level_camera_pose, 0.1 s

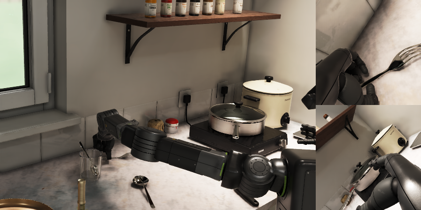R 572 567 1565, -92 -3 38, 38 -18 91, 96, tips 15 -12 123, 21 106 124, 4 106 125, -13 107 122, -28 104 102. L -159 733 1636, 1 100 0, 25 0 -97, 12, tips 17 -28 107, 17 -67 108, 6 -43 74, -10 -40 66, -21 -39 60. Camera 740, 2 29 96, 100 -6 0
R643642641408497538538482591096t500500500i500500500m500500500r500500500l500500500 L460683659501600500525500403012t500500500i500500500m500500500r500500500l500500500

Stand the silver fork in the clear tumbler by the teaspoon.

L460686659501600500525500403012i500501500l501500499
